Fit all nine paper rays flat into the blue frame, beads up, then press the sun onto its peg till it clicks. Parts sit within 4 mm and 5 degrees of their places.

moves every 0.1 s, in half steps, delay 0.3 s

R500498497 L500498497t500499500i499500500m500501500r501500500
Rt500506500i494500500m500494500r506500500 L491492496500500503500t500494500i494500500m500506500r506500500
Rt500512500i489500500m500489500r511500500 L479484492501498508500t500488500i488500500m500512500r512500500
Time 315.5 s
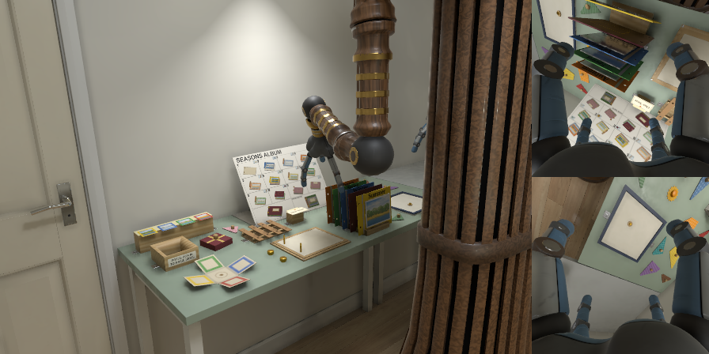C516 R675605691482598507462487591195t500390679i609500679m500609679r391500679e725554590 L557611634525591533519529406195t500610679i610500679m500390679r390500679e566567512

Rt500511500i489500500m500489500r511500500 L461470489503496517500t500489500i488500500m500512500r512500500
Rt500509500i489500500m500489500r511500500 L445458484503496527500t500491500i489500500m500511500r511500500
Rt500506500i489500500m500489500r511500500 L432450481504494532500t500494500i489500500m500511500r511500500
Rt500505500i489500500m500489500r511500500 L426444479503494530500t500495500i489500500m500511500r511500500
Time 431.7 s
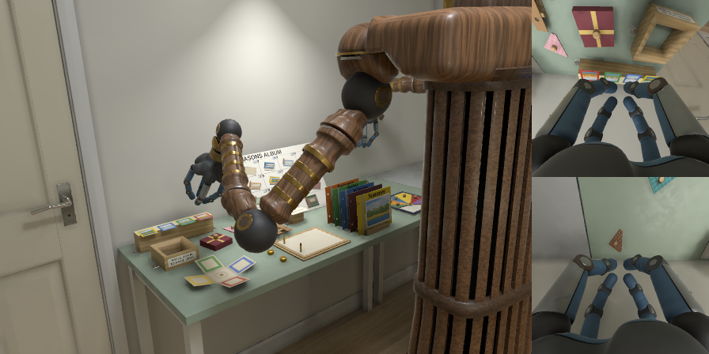C516 R619616779500600500401500514024t500478679i522500679m500522679r479500679e683540696 L437621602454585527501531405024t500522679i522500679m500478679r479500679e491611493

R502520497e489530502 L501522498e490528507
R502508497
hold
L502498497
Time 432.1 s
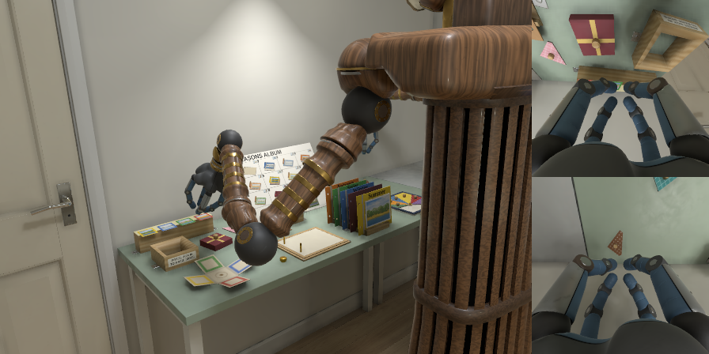C516 R619624779500600500401500514024t500478679i522500679m500522679r479500679e683547696 L436629602454585527501531405024t500522679i522500679m500478679r479500679e490619493

hold
R501500498
R501500498
R503512500
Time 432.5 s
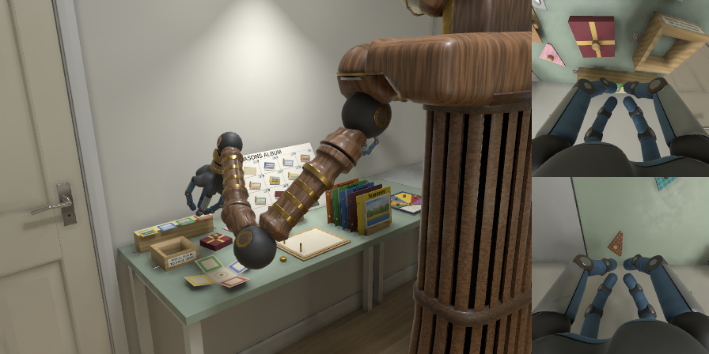C516 R619624779500600500401500514024t500478679i522500679m500522679r479500679e683547696 L437629601454585527501531405024t500522679i522500679m500478679r479500679e490619493

R504526501
R506546502
R509564504
R511578505
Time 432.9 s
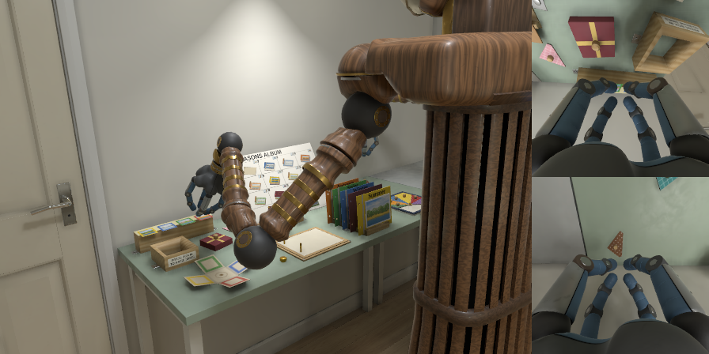C516 R619627780500600500401500514024t500478679i522500679m500522679r479500679e682549696 L437629601454585527501531405024t500522679i522500679m500478679r479500679e490619493

R510582507500500500500e467542498
R509582504e464540499
R508574503
R506560502
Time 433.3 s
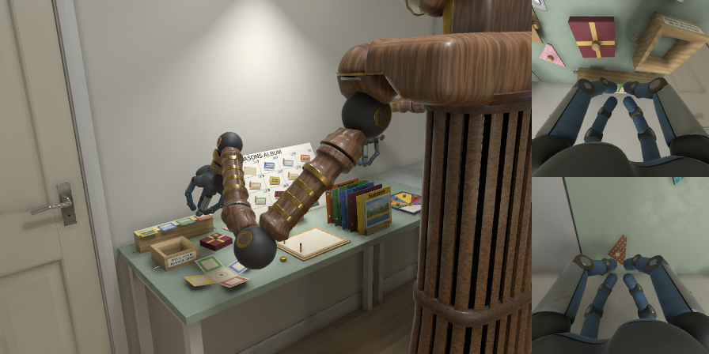C516 R621644781500600499401500514024t500478679i522500679m500522679r479500679e679558695 L437629601454585527501531405024t500522679i522500679m500478679r479500679e490619493

R503546500
R503532500
R502522497
R500510497
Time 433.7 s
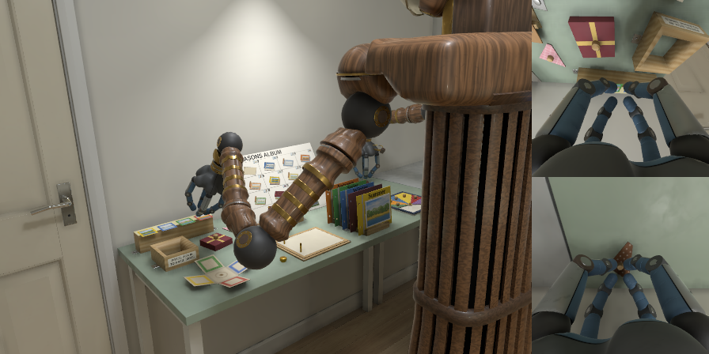C516 R622660782500600499401500514024t500478679i522500679m500522679r479500679e674566694 L437629601454585527501531405024t500522679i522500679m500478679r479500679e490619493

Rr499501500
R501502496
Rm500501500
Rr498501500
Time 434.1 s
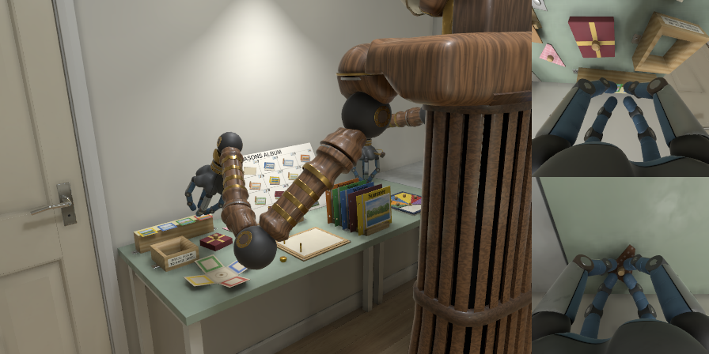C516 R622661782500600500401500514023t500478679i522500679m500521679r479499679e673568694 L437629601454585527501531405024t500522679i522500679m500478679r479500679e490619493

hold
Ri501501501
Rm500501501r499500501
Rt500502500i499501501m500499501r500500501
R501502498500502500500t500505500i496500500m500496500r504500500
Ri495500500m500495500r504500500
Rt500505500i495500500m500495500r505500500
Rt500501500i495500500m500495500r504500500
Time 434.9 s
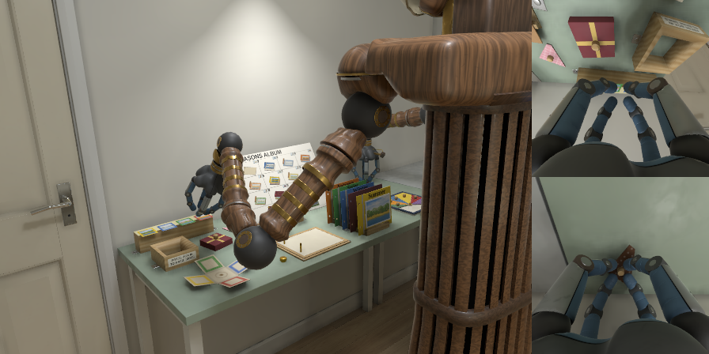C516 R622661782500600500401500515021t500480679i520500679m500520679r479500679e673568694 L437629601454585527501531405024t500522679i522500679m500478679r479500679e490619493

R501502496t500499500i495500500m500499500r505500500
Ri500500499m500501500r505500500
Rt500502499i498500499m501498499r501500499
Rt500507497i491500495m500490495r507500495
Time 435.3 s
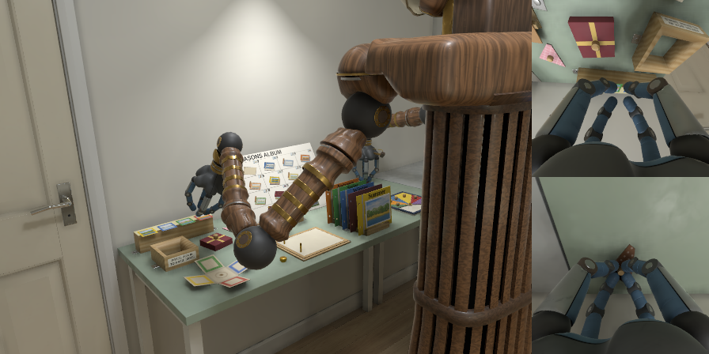C516 R622661782500600500401500515015t500482679i515500679m499516679r484500679e673568694 L436629601454585527501531405024t500522679i522500679m500478679r479500679e490619493

Rt500512494i483500491m500483491r514500491
R502500497t500514492i478501487m500479487r520500487
R502490497t500512493i480501488m501480488r520500488
R504476495
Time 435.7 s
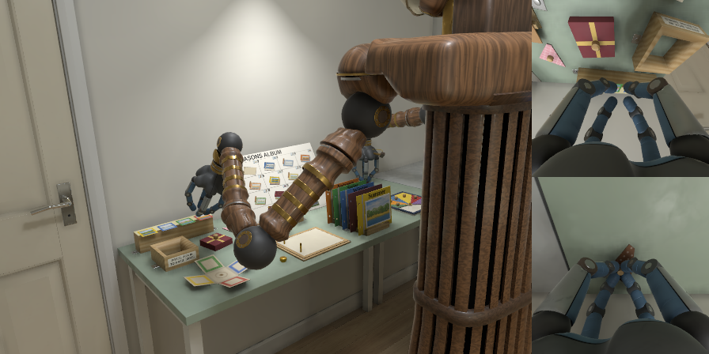C516 R622662782500600500401500515009t500485678i514499678m499514678r485500678e673568694 L436629601454585527501531405024t500522679i522500679m500478679r479500679e490619493

R506466477503504500500e540480502
R512462459504508501500e573478498
R516466450508512503500e587484492
R516474447514512505500e592490485
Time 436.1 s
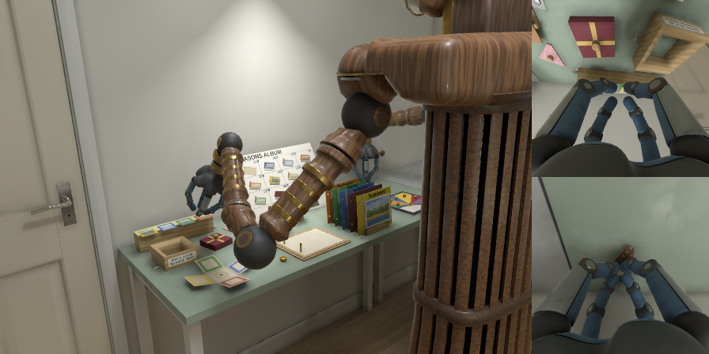C516 R622658781500600501401500516008t500486677i513499678m499514678r486500678e679565694 L436629602454585527501531405024t500522679i522500679m500478679r479500679e490619493

R516480447515512506500e592492478
R516484445515512506500e585494475
R517486439519514509500e586498471
R518484431523514512500
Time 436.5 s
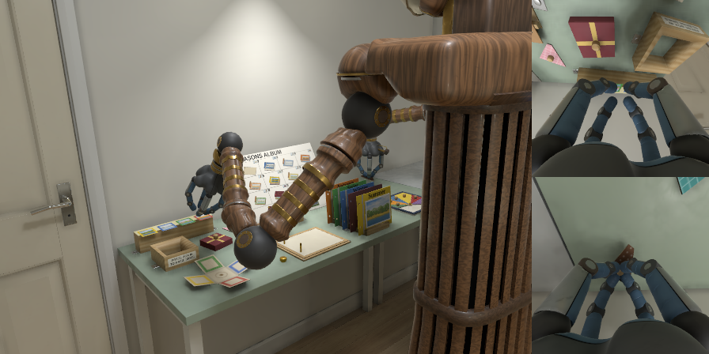C516 R625652770498599511403495525008t500486677i513499678m499514678r486500678e701561691 L437629601454585527501531405024t500522679i522500679m500478679r479500679e490619493

R522488425526516512500
R523492413525518513500
R523496403522518514500e580524447
R526498400513520512500e566528449
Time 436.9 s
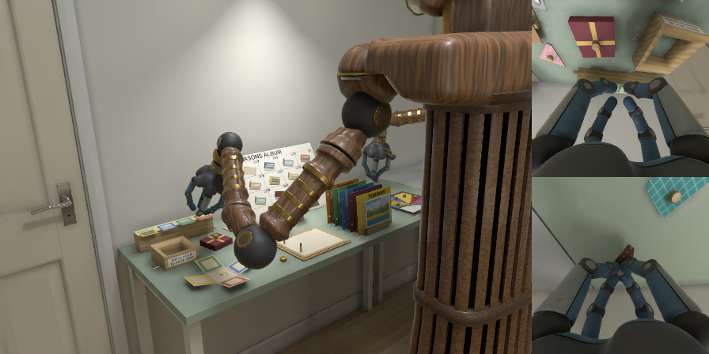C516 R630648753493594533408481535008t500486677i513499678m499514678r486500678e722562682 L437629601454585527501531405024t500522679i522500679m500478679r479500679e490619493

R527498401505520511500e554528453
R525500404499520509500e543528457
R526502403493520507500e535528461
R526502403490520507500e531522463
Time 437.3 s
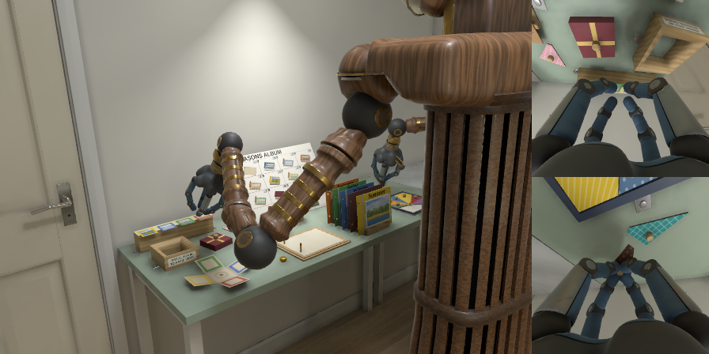C516 R635647734490590543416469544008t500486677i513499678m499514678r486500678e739568670 L437629601454585527501531405024t500522679i522500679m500478679r479500679e490619493

R525500404486520505500
R526500406477520501500r519501489
R526504406468520499500
R525506407464522499500e507506490
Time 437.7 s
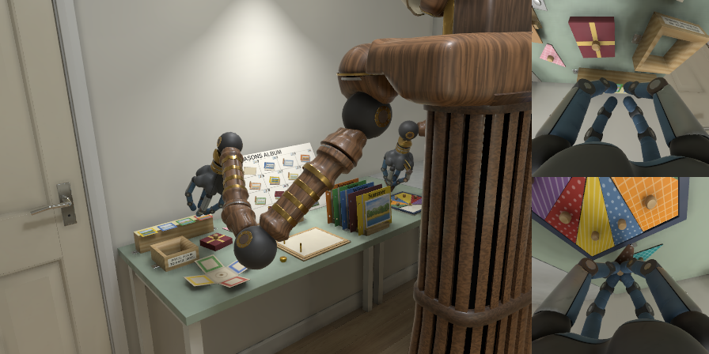C516 R640647713491592539426468559008t500486677i513499678m499514678r486500678e748573660 L437629601454585527501531405024t500522679i522500679m500478679r479500679e490619493

R525508407462522495500
R526510410465520494500
R523512413469520495500
R522514422478518496500
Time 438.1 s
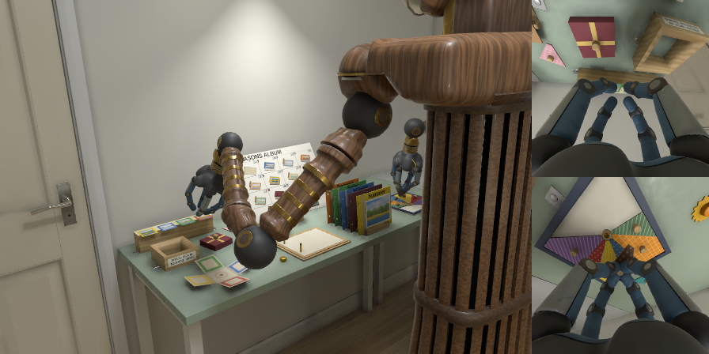C516 R646649691496598517437484576008t500486677i513499678m500514678r486500678e750575656 L437629601454585527501531405024t500522679i522500679m500478679r479500679e490619493

R519516437485514497500
R512518459491510499500
R505518479
R501512491
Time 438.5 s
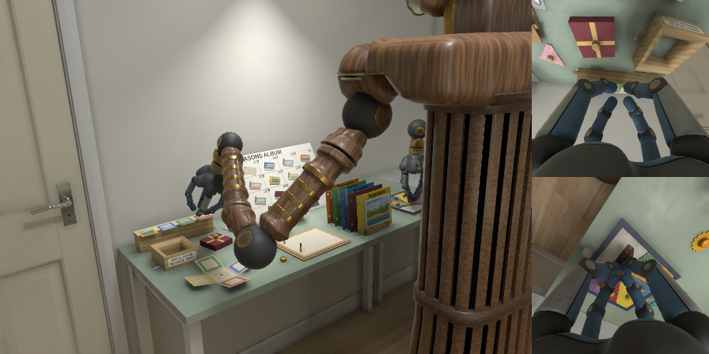C516 R651652674499600502448498585008t500486677i513499678m500514678r486500678e753580651 L437629601454585527501531405024t500522679i522500679m500478679r479500679e490619493

R501504498498500499500
hold
R501498498
Ri480502488r519502489
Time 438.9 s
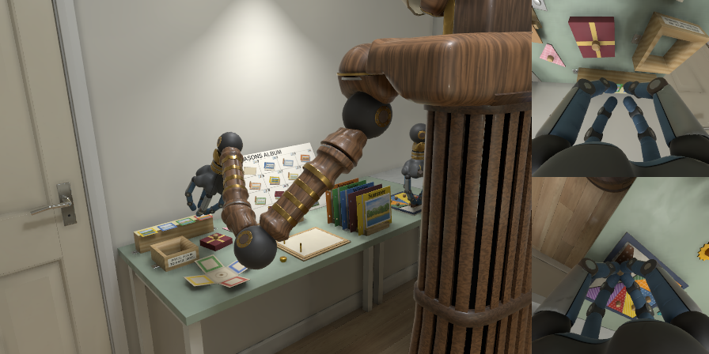C516 R651655671500600500450500586008t500486677i513499678m500514678r486500678e753582649 L437629601454585527501531405024t500522679i522500679m500478679r479500679e490619493

hold
hold
R502508501504502501500
R503516502509502501500e506502492
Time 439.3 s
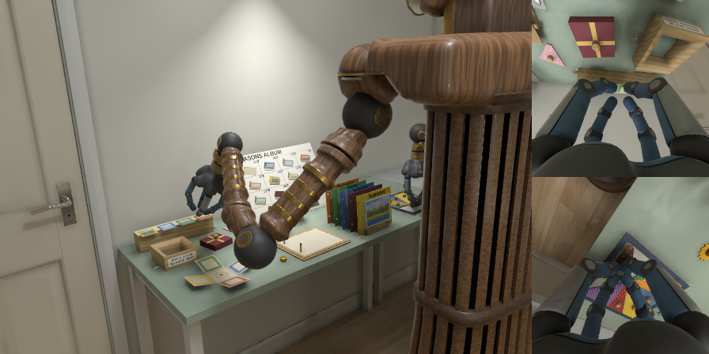C516 R651655671500600499450500586008t500486677i514499678m500514678r486500678e753582650 L437629601454585527501531405024t500522679i522500679m500478679r479500679e490619493

R504516501507502500500
R503512500
R500510500502500501500
R501508498
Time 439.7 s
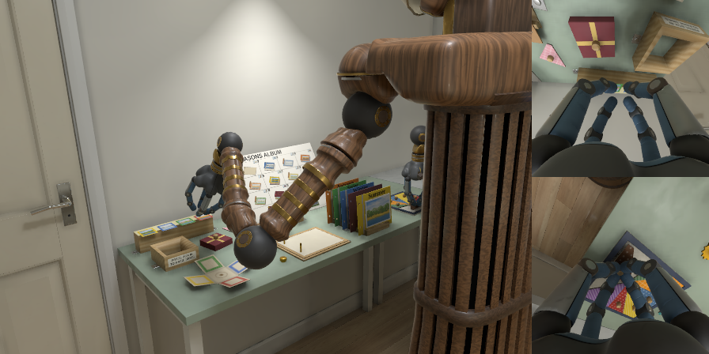C516 R652658672500600504451496587008t500486677i514499678m500514678r486500678e754583648 L437629601454585527501531405024t500522679i522500679m500478679r479500679e490619493

R502504497
R500502497
R500500497497500500500
R501500496496500499500
